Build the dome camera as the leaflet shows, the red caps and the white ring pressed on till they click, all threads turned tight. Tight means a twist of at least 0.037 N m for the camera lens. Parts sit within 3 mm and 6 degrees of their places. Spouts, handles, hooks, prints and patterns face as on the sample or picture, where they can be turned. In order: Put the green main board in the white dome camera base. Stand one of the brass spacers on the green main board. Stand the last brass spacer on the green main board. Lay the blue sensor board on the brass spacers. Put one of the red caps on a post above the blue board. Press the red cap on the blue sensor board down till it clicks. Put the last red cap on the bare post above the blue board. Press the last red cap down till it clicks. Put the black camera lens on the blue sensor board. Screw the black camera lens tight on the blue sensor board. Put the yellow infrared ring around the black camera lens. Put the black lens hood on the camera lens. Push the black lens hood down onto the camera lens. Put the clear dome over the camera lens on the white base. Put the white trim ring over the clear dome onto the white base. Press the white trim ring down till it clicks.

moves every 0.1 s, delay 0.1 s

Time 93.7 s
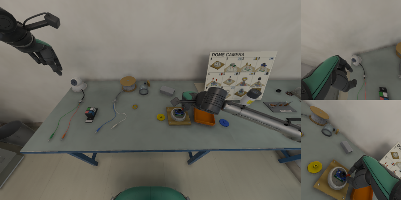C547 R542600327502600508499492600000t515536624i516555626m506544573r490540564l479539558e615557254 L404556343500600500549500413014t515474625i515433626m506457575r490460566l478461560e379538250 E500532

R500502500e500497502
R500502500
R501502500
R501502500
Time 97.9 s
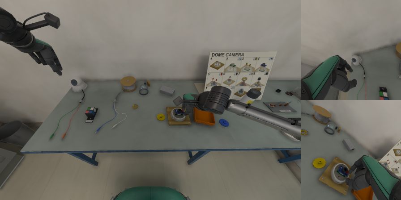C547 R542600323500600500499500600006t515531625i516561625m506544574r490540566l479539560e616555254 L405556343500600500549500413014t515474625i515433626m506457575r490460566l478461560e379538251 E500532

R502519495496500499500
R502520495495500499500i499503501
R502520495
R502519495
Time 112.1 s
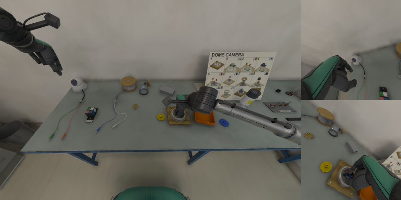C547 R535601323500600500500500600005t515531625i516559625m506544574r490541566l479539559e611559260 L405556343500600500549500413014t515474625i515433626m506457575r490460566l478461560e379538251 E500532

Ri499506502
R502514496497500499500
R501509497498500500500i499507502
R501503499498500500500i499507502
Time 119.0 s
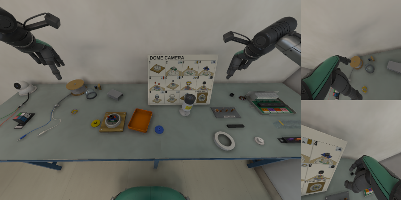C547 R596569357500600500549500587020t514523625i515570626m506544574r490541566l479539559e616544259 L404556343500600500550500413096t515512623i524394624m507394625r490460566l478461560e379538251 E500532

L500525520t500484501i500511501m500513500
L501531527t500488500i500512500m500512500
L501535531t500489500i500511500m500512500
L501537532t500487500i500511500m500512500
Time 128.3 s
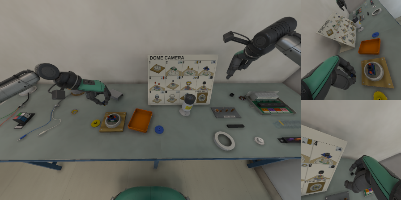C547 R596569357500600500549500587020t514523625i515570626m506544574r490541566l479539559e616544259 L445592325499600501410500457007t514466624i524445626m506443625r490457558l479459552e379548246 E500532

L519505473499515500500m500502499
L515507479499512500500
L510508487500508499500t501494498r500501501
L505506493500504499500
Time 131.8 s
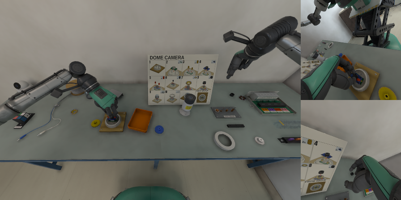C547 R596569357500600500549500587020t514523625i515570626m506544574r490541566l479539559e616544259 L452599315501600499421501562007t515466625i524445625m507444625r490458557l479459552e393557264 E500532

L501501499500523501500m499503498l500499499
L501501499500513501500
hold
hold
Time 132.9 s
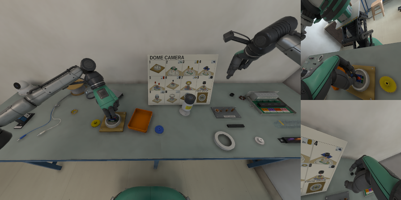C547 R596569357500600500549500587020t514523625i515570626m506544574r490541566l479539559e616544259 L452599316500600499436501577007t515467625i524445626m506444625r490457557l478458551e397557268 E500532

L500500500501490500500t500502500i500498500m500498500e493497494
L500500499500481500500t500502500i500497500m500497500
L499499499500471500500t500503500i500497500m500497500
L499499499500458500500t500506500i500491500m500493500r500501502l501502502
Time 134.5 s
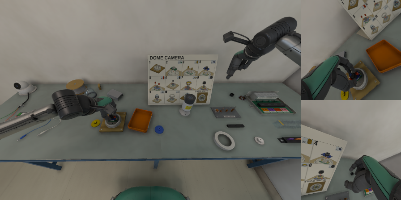C547 R596569357500600500549500587020t514523625i515570626m506544574r490541566l479539559e616544259 L453599315501600499507499400024t515473625i524434626m507434625r490460566l478460559e382557246 E500532

L501500501500444501500
L502500500499447501500e539518543
L503501500499460501500e523484542
L502499501499472501500e510458538
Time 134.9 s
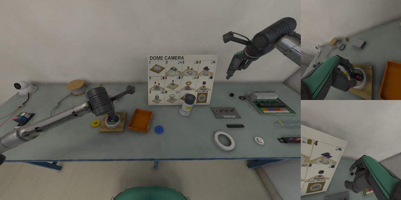C547 R596569357500600500549500587020t514523625i515570626m506544574r490541566l479539559e616544259 L454599316501600500571500430024t515473625i524434626m507434625r490460566l479461559e395562263 E500532

L499498500499480501500e506458528
L498499499499489501500
L499499500
hold
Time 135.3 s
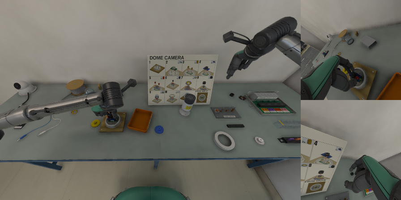C547 R596569357500600500549500587020t514523625i515570626m506544574r490541566l479539559e616544259 L453599316500600500583500445024t515473625i524434626m507434625r490460566l479461559e396551270 E500532

hold
hold
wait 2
L499499500t500495500i499505500m500504500e498494500
L497499500500502499500t500494500i499506500m500506500e494488499
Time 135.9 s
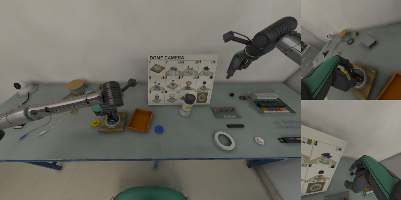C547 R596569357500600500549500587020t514523625i515570626m506544574r490541566l479539559e616544259 L453599316500600499583500445022t515472625i524435626m507434625r490460566l479461559e396551270 E500532

L497499500501512499500t500494500i500506500e488485493
L498499499501524500500t500494500i500507500m500506500
L499499499500539500500t500494500i500506500m500501500
L499500499500550500500t500494499i500507499
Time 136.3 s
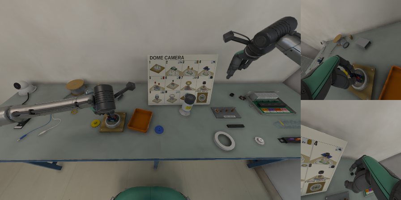C547 R596569357500600500549500587020t514523625i515570626m506544574r490541566l479539559e616544259 L453599316500600499560499420009t515465625i524443626m507440626r490460566l479461559e388545264 E500532

L499499499501555500500t500498499m499503499
L499499498501556500500t500494498i499503499m499506498r500500499
L499499499501553500500t500490497i499503499m499509497r500500497l500500498
L499499500501549500500t501487496i499503498l501500497
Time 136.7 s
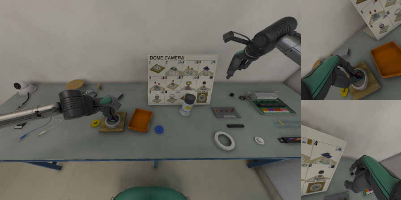C547 R596569357500600500549500587020t514523625i515570626m506544574r490541566l479539559e616544259 L453599315500600499483499401005t516464625i524446625m506441626r490460565l479461559e377540246 E500532

L499499500501546499500i499504498r500500497
L498499500501543499500t500488496m500508497r500500497l501499497
L498499501501542499500r500500497
L499499501500542500500r500500497l500500498
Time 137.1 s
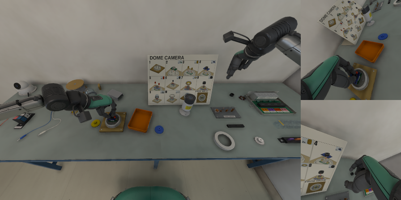C547 R596569357500600500549500587020t514523625i515570626m506544574r490541566l479539559e616544259 L452599315500600500426500432004t516463624i524447625m506441626r490460561l479460555e375538241 E500532

L500499501500543500500r500500497l500500498e506501517
L500499501500546500500
L500499501499551500500t499488496r500499497l500499498
L501499501499555500500
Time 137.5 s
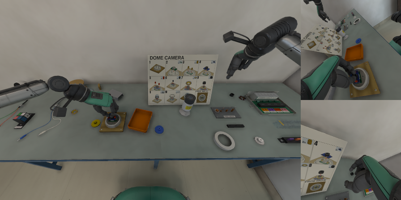C547 R596569357500600500549500587020t514523625i515570626m506544574r490541566l479539559e616544259 L452599315499600500400499494004t516463625i524447625m506441626r490460558l479460553e379540251 E500532

L501499501499556500500e527507543
L502499501499557500500t498488496m500508496r499499499l500499499
L502500501500557500500e534501542
L503500501500557500500
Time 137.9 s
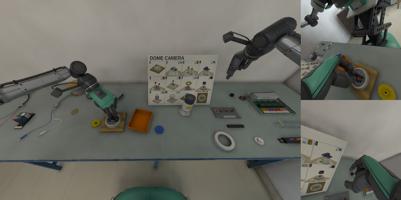C547 R596569357500600500549500587020t514523625i515570626m506544574r490541566l479539559e616544259 L451599316501600501429500570004t516463625i523447625m506441626r490459557l478459552e391542268 E500532

L503499501500557501500r500498499l500499499e535496534
L503499501500553501500
L504499500500544501500e525488520
L504499500500531501500e518483514
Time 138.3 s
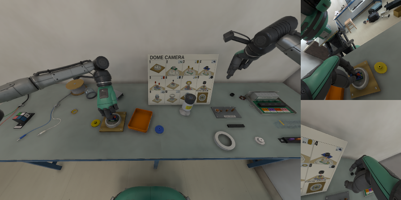C547 R596569357500600500549500587020t514523625i515570626m506544574r490541566l479539559e616544259 L451599316501600500496500600004t517463625i524447625m507441626r490457556l478458551e403539278 E500532

L503499500500515501500e510488508
Lt496488496
hold
hold
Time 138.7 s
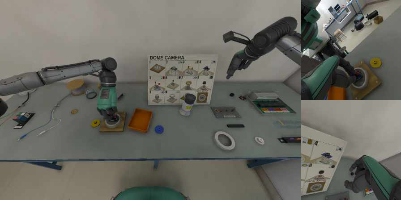C547 R596569357500600500549500587020t514523625i515570626m506544574r490541566l479539559e616544259 L451599317501600500510500600004t517463625i524446625m507441626r490457556l478458551e405536280 E500532

hold
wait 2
L503499500500500501500t497493498i499502500m500505498
L502498500500499501500t500499500i500501500m500501500
L502498500500495501500t500501500i500499500m500499500
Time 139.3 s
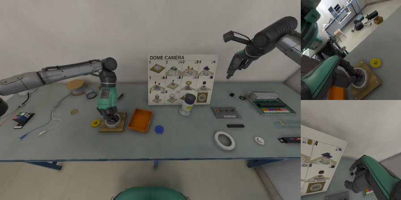C547 R596569357500600500549500587020t514523625i515570626m506544574r490541566l479539559e616544259 L451599317500600500509500600006t517463625i524446626m507440626r490457556l478458551e405536280 E500532

L502499500500491501500t500502500m500499500
L502499499499482500500i500498499m500498499
L502499499499471500500t499503499i500498499m500498499
L502499499500458500500t499506499i500493499m500495499r500502502l500501502e479502484
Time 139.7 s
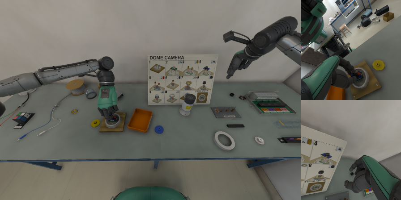C547 R596569357500600500549500587020t514523625i515570626m506544574r490541566l479539559e616544259 L452599317500600500483500598011t517466625i525442625m507438626r490457556l478458551e402537278 E500532

L502499499500449500500i500493500m500497500r500501504l500501503
L501499498500446500500t499504500i499493500m499499500r500503505l501502506e467499470
L500500498500445499500i499498500r500501506l500501504
L499499498500445499500i499500500r500500504
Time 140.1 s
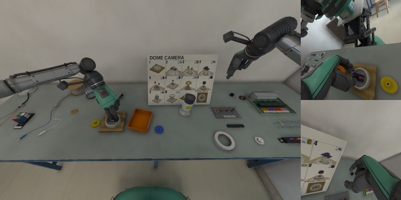C547 R596569357500600500549500587020t514523625i515570626m506544574r490541566l479539559e616544259 L453598316499600500418499558021t516471624i524435625m506435625r490460561l478460556e389537266 E500532

L499499498500445499500r500499504l500500502e470495458
L500499498501445500500r500500502
L500499498501446500500r500500502
L500500498500451499500l501500501
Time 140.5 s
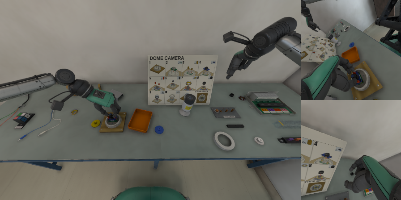C547 R596569357500600500549500587020t514523625i515570626m506544574r490541566l479539559e616544260 L453599316498600500402498480021t516471624i523435625m506435625r490459565l478460558e378535250 E500532

L501500499501457499500r500500501
L501500499501460500500
L501499499500460500500l500501501
L501500499500459499500
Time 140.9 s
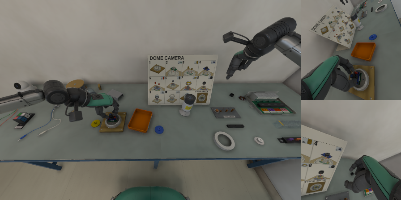C547 R596569357500600500549500587020t514523625i515570626m506544574r490541566l479539559e616544259 L453599315499600499432499427021t516471624i523435625m506435625r490459566l479460559e375535242 E500532

L501500500500457499500t499499500
L501500501500454500500
L501499502501451500500e512504529
L501499502501448500500
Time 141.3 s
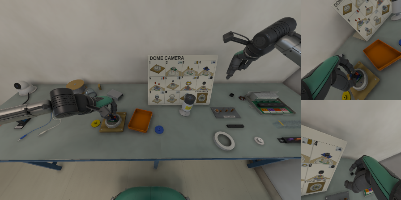C547 R596569357500600500549500587020t514523625i515570626m506544574r490541566l479539559e616544259 L454599315500600499492499400020t515470624i523435625m506435625r490459566l478461559e378537248 E500532

L501499502500446500500
L501501501499445500500e534510549
L500501501499448501500
L500500500499457501500
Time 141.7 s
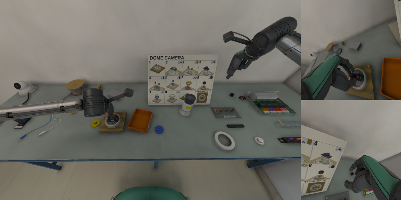C547 R596569357500600500549500587020t514523625i515570626m506544574r490541566l479539559e616544259 L453599316501600501565500424020t515470624i523435625m506435625r490459566l478461559e390541267 E500532

L500500499499470501500e522502522
L500500499499486501500
L500499500499496501500
hold
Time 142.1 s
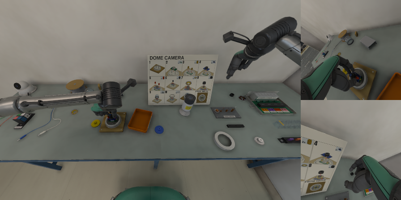C547 R596569357500600500549500587020t514523625i515570626m506544574r490541566l479539559e616544259 L453599316500600500583500444020t515470624i523435625m506435625r490459566l478461559e396541272 E500532

hold
hold
L500500499
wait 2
L498500500t500499500m500502500
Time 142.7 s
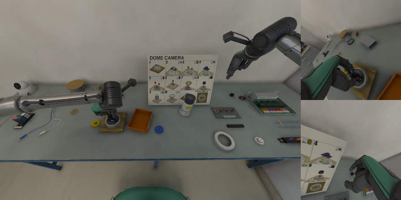C547 R596569357500600500549500587020t514523625i515570626m506544574r490541566l479539559e616544259 L453599316499600500583500444020t515470624i523435625m506435625r490459566l478461559e396541273 E500532

L496500500500502499500t500496500i500504500m500505500
L497500500501511499500
L499500499501524500500t500496500i500504500m500505500
L499500499500539501500t500496500i500504500m500505500
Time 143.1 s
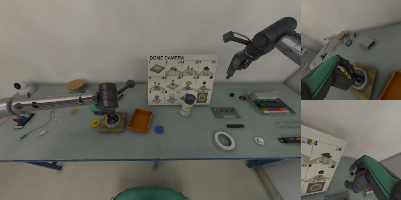C547 R596569357500600500549500587020t514523625i515570626m506544574r490541566l479539559e616544259 L452599316500600500572500431012t515467624i523439625m506440625r490459566l478461559e391540268 E500532

L499499499500550500500t500496500i500504500m501500500e469488461
L500499499501555500500t500501500i500504500
L500499499501556500500i500504500
L499499499501553500500t500497499i500501500m500504499
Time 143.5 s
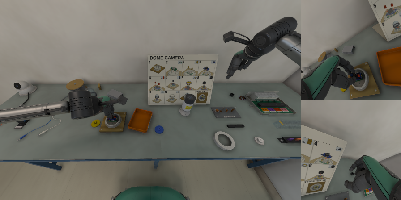C547 R596569357500600500549500587020t514523625i515570626m506544574r490541566l479539559e616544259 L453599316499600499502499400010t515466625i524443625m507440626r490459566l478461559e379536251 E500532

L499499499501549500500t501490497i500501499m499506498r500500498l501500499
L499499500500546499500t501486496i499502499m499507498r500500497l501500497
L499499501500543499500i499503498
L499499501501540499500i499504498r500500497
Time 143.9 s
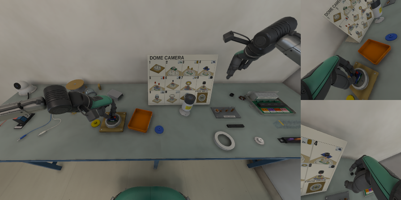C547 R596569357500600500549500587020t514523625i515570626m506544574r490541566l479539559e616544259 L452599315499600499438499422006t516463624i523443625m506441626r490459563l479461557e375535241 E500532

L499499501500540499500t500490497m500507497r500500497l501499498e503495509
L499499501500542500500l501499498
L500499501501544500500i499504499r500500497l500499498
L500499500500549500500
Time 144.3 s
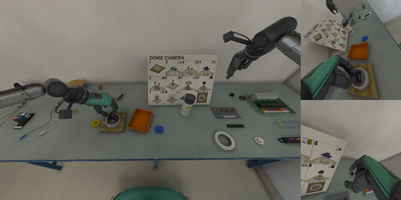C547 R596569357500600500549500587020t514523625i515570626m506544574r490541566l479539559e616544259 L452599315500600500404500472006t516463624i524443625m506441626r490459560l479460554e377534247 E500532

L500499500500554500500r500499497l500500498
L501500501500556500500
L501500501500557501500t499490497r500499498l500499498e530503543
L501499501500557501500
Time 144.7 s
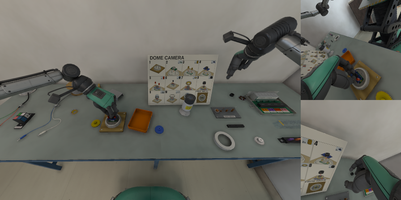C547 R596569357500600500549500587020t514523625i515570626m506544574r490541566l479539559e616544259 L452599316501600501414500550006t516464624i523443625m506442626r490459558l479460552e387537264 E500532

L500500501500557501500r499499498e535500538
L500500501500557501500
L499500501500555502500e532497526
L499500500500546502500
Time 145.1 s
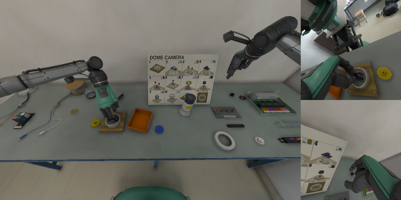C547 R596569357500600500549500587020t514523625i515570626m506544574r490541566l479539559e616544259 L451599317501600500479500598006t516464624i523443625m506442626r490458556l478459551e401536277 E500532

L499500500501534502500
L499500500501518501500
hold
hold
